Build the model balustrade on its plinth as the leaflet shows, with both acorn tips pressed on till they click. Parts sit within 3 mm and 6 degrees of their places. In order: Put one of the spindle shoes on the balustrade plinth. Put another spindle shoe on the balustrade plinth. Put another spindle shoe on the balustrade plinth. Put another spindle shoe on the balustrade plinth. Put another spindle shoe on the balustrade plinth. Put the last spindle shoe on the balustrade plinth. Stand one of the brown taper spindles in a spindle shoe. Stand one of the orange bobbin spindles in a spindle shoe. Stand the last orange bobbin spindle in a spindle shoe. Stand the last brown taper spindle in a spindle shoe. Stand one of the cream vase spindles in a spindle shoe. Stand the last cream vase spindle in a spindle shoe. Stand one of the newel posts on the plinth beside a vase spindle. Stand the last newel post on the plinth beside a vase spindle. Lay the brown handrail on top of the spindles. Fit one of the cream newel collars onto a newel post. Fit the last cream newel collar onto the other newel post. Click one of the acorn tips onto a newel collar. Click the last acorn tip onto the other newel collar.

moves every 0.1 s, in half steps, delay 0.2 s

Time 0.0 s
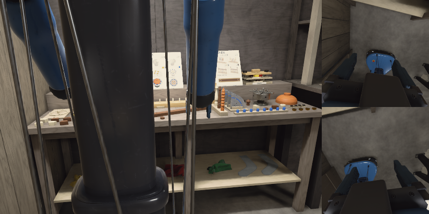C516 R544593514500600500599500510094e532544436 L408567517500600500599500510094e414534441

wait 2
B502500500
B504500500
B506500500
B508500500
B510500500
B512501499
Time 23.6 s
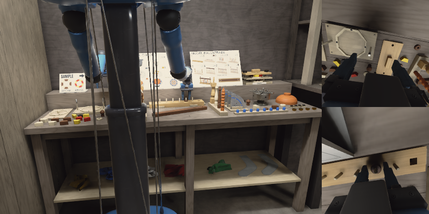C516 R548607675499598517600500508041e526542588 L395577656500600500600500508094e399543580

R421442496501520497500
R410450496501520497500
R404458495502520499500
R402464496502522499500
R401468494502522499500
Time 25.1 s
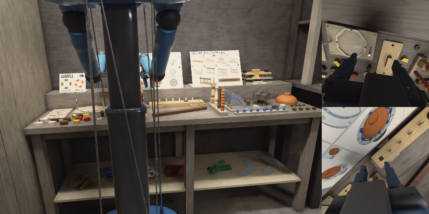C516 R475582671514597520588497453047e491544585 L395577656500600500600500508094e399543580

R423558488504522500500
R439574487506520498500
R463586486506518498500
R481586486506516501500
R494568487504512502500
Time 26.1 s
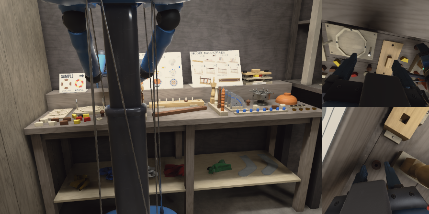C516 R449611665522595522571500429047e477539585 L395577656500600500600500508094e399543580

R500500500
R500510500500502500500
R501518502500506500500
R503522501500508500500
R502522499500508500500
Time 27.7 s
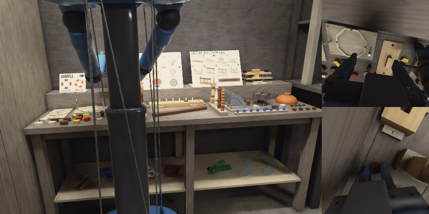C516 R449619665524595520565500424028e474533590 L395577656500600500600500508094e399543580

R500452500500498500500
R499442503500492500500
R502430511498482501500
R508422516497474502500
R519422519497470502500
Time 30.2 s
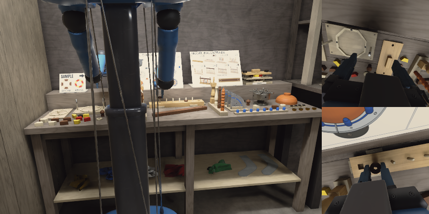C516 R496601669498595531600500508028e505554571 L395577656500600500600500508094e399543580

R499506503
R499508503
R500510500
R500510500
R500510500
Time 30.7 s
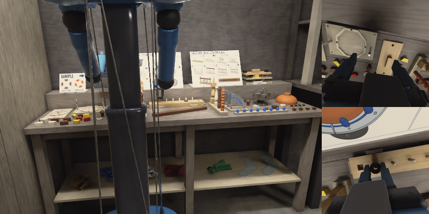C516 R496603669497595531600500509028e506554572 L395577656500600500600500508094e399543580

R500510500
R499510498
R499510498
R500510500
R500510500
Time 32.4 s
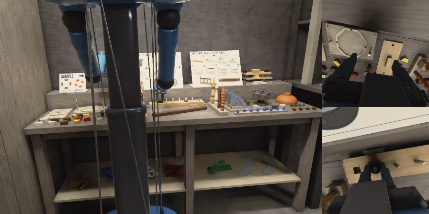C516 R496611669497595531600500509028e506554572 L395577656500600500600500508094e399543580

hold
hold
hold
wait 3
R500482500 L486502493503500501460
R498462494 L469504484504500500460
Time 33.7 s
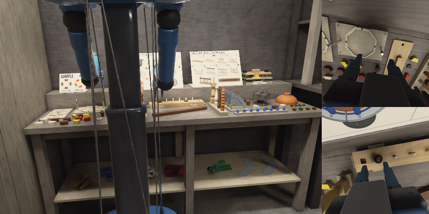C516 R493597663497596528600500509041e505555569 L381578649500600505600500507061e394548574

R455430429 L406504453502502503500
R450434430502500503500 L408504452499502503500
R444436431509498506500 L408502452499502503500
R437444431513498509500 L407506451497502502500
R430452431514500510500 L408508450496502500500
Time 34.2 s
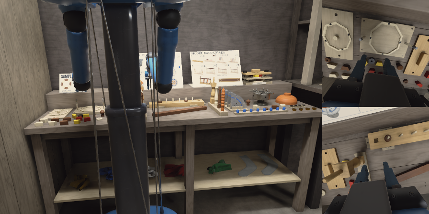C516 R481577644496596528600501509041e502558561 L355579636498600507600502505047e386552565

R419470433510498512500 L410514449494502499500
R413490439503498512500 L412520447492502498500
R415522453490498506500 L414530451492502498500
R422550467477498498500 L418540453494502499500
R433576484470500491500 L424552456
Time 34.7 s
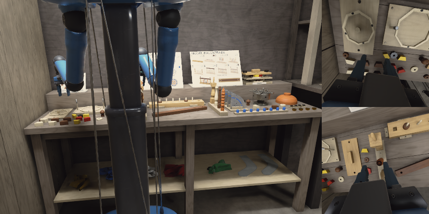C516 R460569627487592536599509511041e501560549 L330583622499600502600501503047e376551560

R447590499468500487500 L430560457
R459598510469500489500 L432566458500502500500
R469600518474500488500 L434568459
R478598521480500491500 L436564463
R484592522486500497500 L440558465499502503500
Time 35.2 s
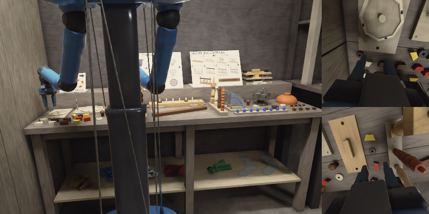C516 R445592625497600509600502509041e492558557 L309599610501600500600499501047e369550556

R490570521493500500500 L454544473
R494546516 L469528482
R498524508500500500500 L485514491
hold
hold
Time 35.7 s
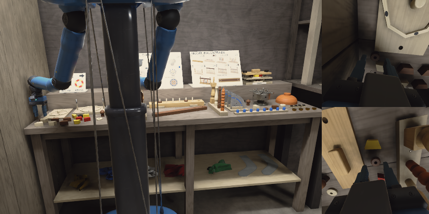C516 R441612630500600499600500509041e487554565 L297612602500600500600500500047e361547555

L501498502500500500500
R500500500
R500502500
R500510500
R501520502
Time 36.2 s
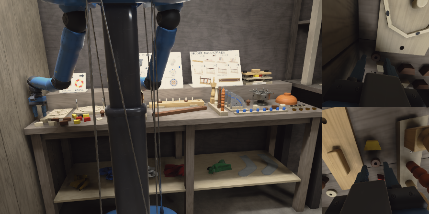C516 R441612631500600500600500509041e487554565 L296612602500600500600500500047e361547555

R501524502
R501524502
R502522499501500502500
R502518499501500502460
R500514500
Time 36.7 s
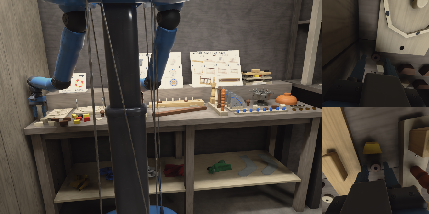C516 R441618631500600500600500509041e487553566 L296612602500600500600500500047e361547555

hold
R500502500
hold
hold
hold
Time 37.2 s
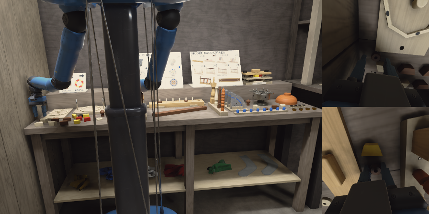C516 R441620631500600500600500509029e487553566 L296612602500600500600500500047e361547555

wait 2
R499484498
R499466498
R500452500
R502440499
R506422501501500502500
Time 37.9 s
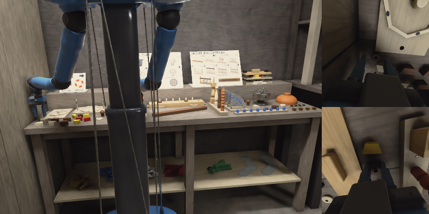C516 R441617631499600500600500509029e487554565 L296612602500600500600500500047e361547555

R509408503505500504500
R515400505510500505500
R522400508514500507500
R534404512518500510500
R546410516521500510500
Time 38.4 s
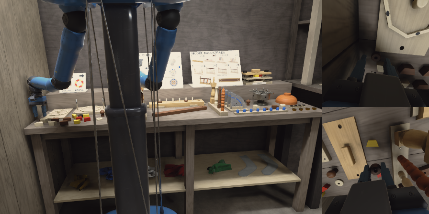C516 R443594631496600505600503509029e489554564 L296612602500600500600500500047e361547555

R562424522523502509500
R577442527520502506500
R590466533514500500500
R596490535507500496500
R596512538499502491500
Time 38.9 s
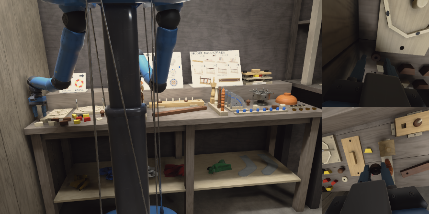C516 R457572636488596524599510510029e495557561 L296612602500600500600500500047e361547555

R593528540492502488500
R586540542486502490500
R582548542482500490500
R576554544477500491500
R571556544477500494500
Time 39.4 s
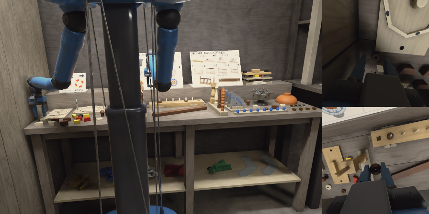C516 R483576647494598520599504509029e502556566 L296612602500600500600500500047e361547555

R565558549481500496500
R558560553486500497500
R551560557
R543554556497502499500
R529542545
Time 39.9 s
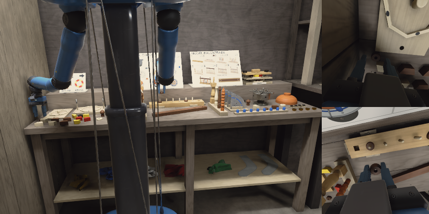C516 R501592660499600501600501509029e506549581 L296612602500600500600500500047e361547555

R518528531502500499500
R508512516
hold
hold
R499500498
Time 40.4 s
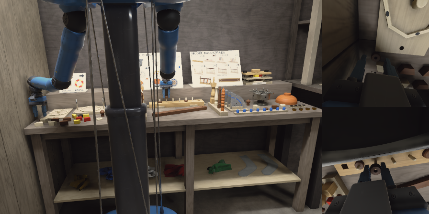C516 R509603671500600500600500509029e509542591 L296612602500600500600500500047e361547555

hold
R498504501
R498508501
R500510500
R499508498
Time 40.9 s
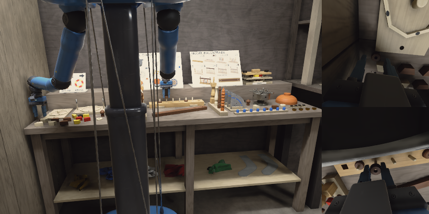C516 R509603671500600500600500509029e509542591 L296612602500600500600500500047e361547555

R499508498
R500510500
R500512500
R499512498 L500500500
R499508498
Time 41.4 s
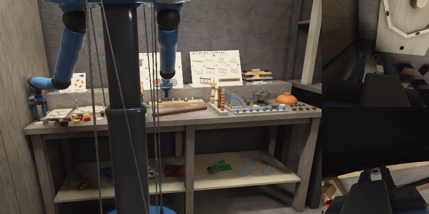C516 R509605671500600500600500509029e509542591 L296612602500600500600500500047e361547555

R499510498
R499510498
R499508498
R499508498
R497510499
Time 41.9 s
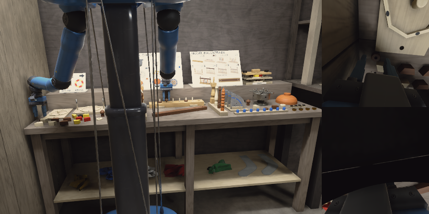C516 R509608671500600500600500509029e509542591 L296612602500600500600500500047e361547555

R497510499
R499510498
R499510498
R499510498
hold
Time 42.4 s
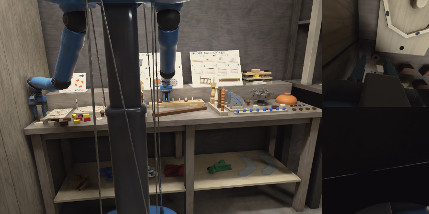C516 R509611671500600500600500509029e509542591 L297612602500600500600500500047e361547555

hold
R499502498501500502512
R499500498
hold
hold
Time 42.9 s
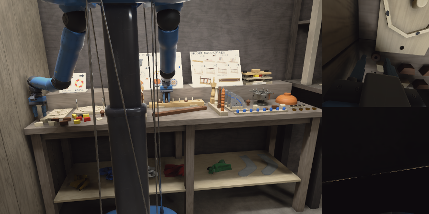C516 R509612671500600500600500509029e509542591 L296612602500600500600500500047e361547555

hold
hold
hold
hold
L503500501
L504504500
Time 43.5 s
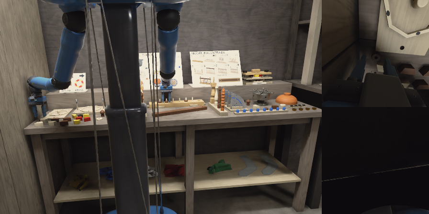C516 R509612670499600501600501509041e509542591 L296612602500600500600500500047e361547555

L506506501
L503508501
L502510499
L502510499
L500510500
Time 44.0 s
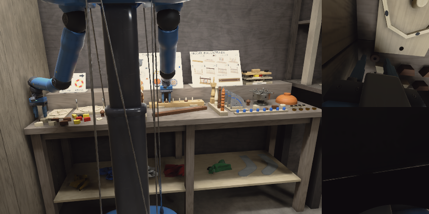C516 R509612670499600501600501509041e509542591 L297614602500600500600500500047e361547555

L500510500
L500510500
L502510499
L500508500
L500508500
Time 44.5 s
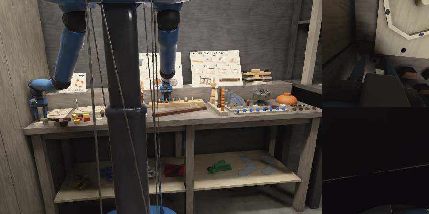C516 R509612670499600501600501509041e509542591 L297617602500600500600500500047e361547555

L500510500
L502512499
L500508500
hold
hold
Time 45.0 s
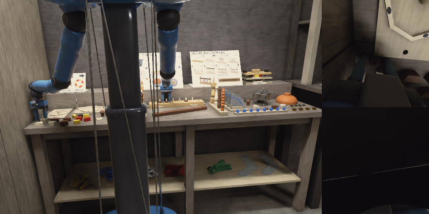C516 R509612670499600501600501509041e509542591 L297620602500600500600500500047e360546555

hold
R500486500 L502500499500500500460
R499470498 L502500499500500500460
R495460484 L500500500500500500460
R492462465499500498500 L500500500500500500460
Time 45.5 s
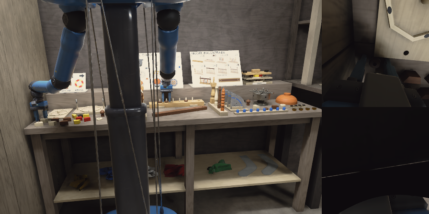C516 R509610670499600501600501509041e509542591 L297620602500600500600500500047e360546556

R489474443 L502500499500500500471
R486486430
R487496439
R492502458
R496504479 L500500500
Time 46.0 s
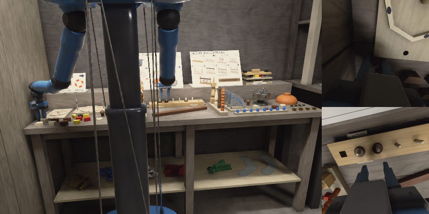C516 R506602658500600501600500509041e508550579 L297620602500600500600500500029e360546556

hold
hold
R500500500
hold
hold
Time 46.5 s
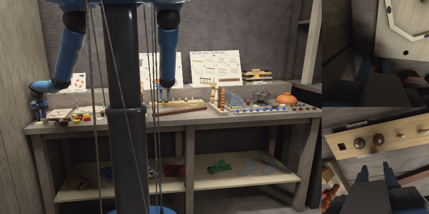C516 R505603654500600500600500509041e508553574 L297620602500600500600500500029e360546555

R500486493503500501500 L500486500
R500472486507500500500 L500470500
R501456480517500501500 L500456500503500501500
R503442475524502501500 L506446501504500500500
R504430469528502503500 L518432505512498500500
R504424466531500504500 L529422512517496501500
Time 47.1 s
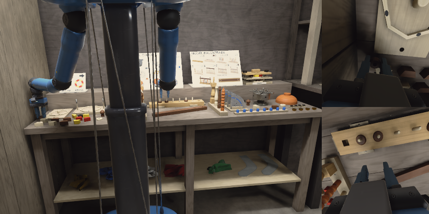C516 R505596651500600510600500509041e508555569 L297613603500600501600500500029e361547555

R504422466531500504500 L539416516520496501500
R503422467530500502500 L545414519522496500500
R502426470530500502500 L546416520521494499500
R502434473527500502500 L546418520521494499500
R503450479520500501500 L545422519521496499500
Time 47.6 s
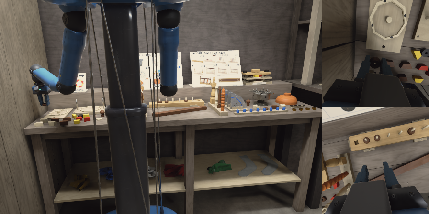C516 R506574642497593538600500508041e509560552 L307591606498598518600501504029e369553549

R502466484511500502500 L541428516519498500500
R500482493 L532446513513498499500
L523464509509498499500
L512482507
R500500500
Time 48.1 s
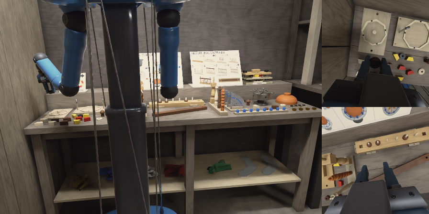C516 R507564637496587549600501508041e509562545 L317572610497594533600500508029e374555547

hold
R500500500502500499500
R500500500
hold
hold
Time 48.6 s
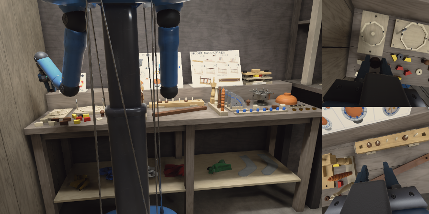C516 R507564637496587550600500508041e509562545 L318571611497594534600500508029e374555547

B500497500
B500491500
B500484500
B500478500
B500472500
B500467500
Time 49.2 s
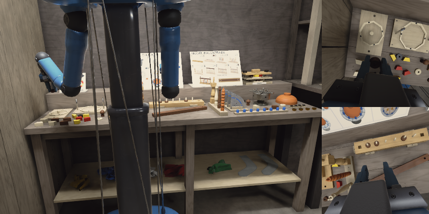C516 R509564638496587550600500508041e513562545 L321572611498594534600500508029e378555547

R504500500 B500462500
B499457500
B499452501
B500448501
B500445500
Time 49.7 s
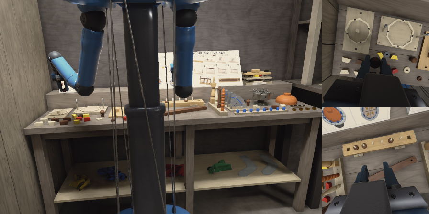C516 R529564639496587550600500508041e532562546 L341571613497594534600500508029e397555549

B499442500
B499440500
B500438500
B500437500
B499437500
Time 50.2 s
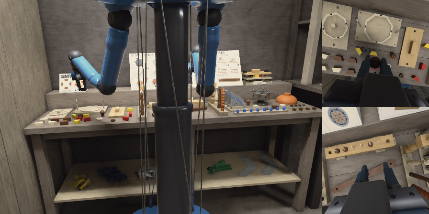C516 R560564641496587550600500508041e563562548 L372571615497594534600500508029e428555551

B499437500
B500438501
B500440501
B499442500
B499444500
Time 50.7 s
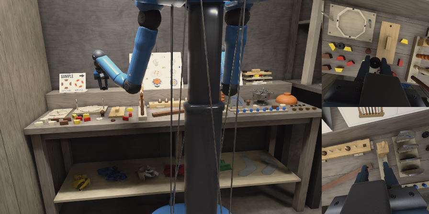C516 R595564644496587550600500508041e597562551 L406571617497594534600500508029e462555553

B500448500
B500452500
B500457500
B500462500
B500467500
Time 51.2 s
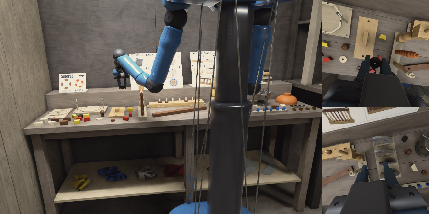C516 R625564646496587550600500508041e627562553 L436571619497594534600500508029e492555556

B499472500
B500478500
B500484500
B500490500
hold
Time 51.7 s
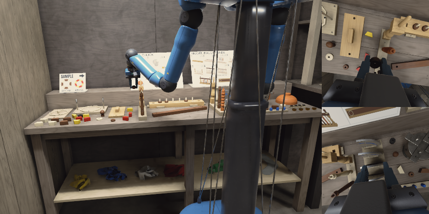C516 R642564648496587550600500508041e644562555 L454571621497594534600500508029e509555557

hold
R497500499 L498502501
R510512494 L512498511
R527528490497500499506 L534494523498500501500
R547546484493500500500 L560492538497500502500
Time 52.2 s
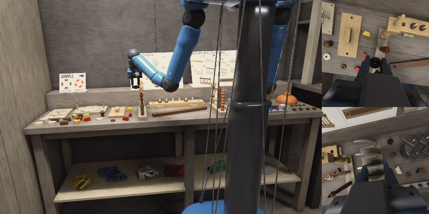C516 R644564648496587550600500508041e647562555 L456571621497594534600500508029e512555557

R562562479493500500500 L578494547495500503500
R568570476493500500500 L585508555491500501500
R568572473490500499500 L584526557486500497500
R568574473489500498500 L580538558485500495500
R569574475489500498500 L576544558485500495500
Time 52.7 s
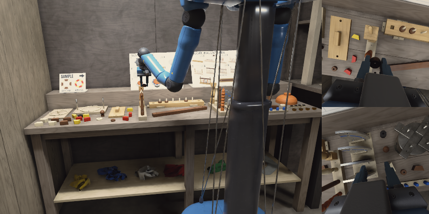C516 R657578643496589545600500509047e647562547 L472571632495595530600502508029e518556561

R571576473489500498500 L575548561485500495500
R571574473490500499500 L573548562486500497500
R569570475492500498500 L573548562487500499500
R563564476491500497500 L572548561488500500500
R547550481 L572548561490500499500
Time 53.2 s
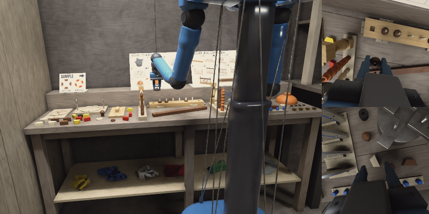C516 R676599636496593536600501509047e647562544 L493584649499599515600500509029e524553571

R532534487496502498500 L572548561489500498500
R517516494 L570546557489500498500
L565544553492500498500
R500498500500500500500 L553532542494500499500
L534520528497500499500
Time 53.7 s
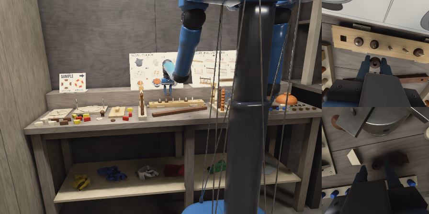C516 R688611632498595531600500508047e648562546 L513597665499600503600500509029e529546585

L516510514499500498500
L504502502
L500498500
hold
hold
